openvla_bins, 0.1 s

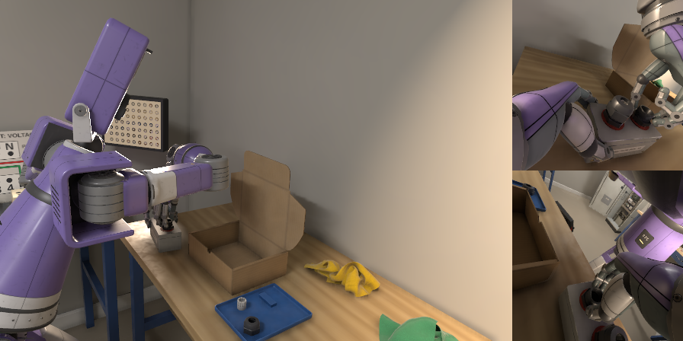R -294 167 1234, -7 95 29, -31 25 -92, 34, tips 15 22 124, 24 71 126, 6 71 125, -10 40 66. L -336 187 1323, 34 76 -56, -89 8 -44, 70, tips 15 -4 124, 24 -90 126, 6 -89 125, -10 -43 55. Base. Camera 626, 6 -96 -29

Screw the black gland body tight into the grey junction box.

128 128 128 130 88 116 89 128 128 128 128 128 128 128 128 128 128 128 128 128 128 128 128 128 128 148 128 128 128 128 128 128 128 128 128 128 128 128 128 128 128
